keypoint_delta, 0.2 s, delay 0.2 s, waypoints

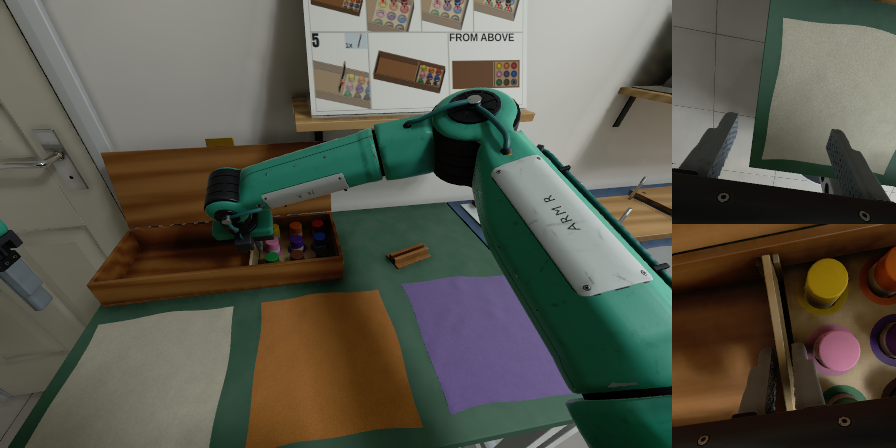R -190 415 478, -7 90 43, 99 0 16, 14. L -424 283 217, 1 100 0, 99 -1 15, 76. Base. Head -12 36. Camera 463, 0 59 81, 100 0 0

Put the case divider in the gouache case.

R500494497500500498500500498 L500500500500501501500501501 B500500499 E501500
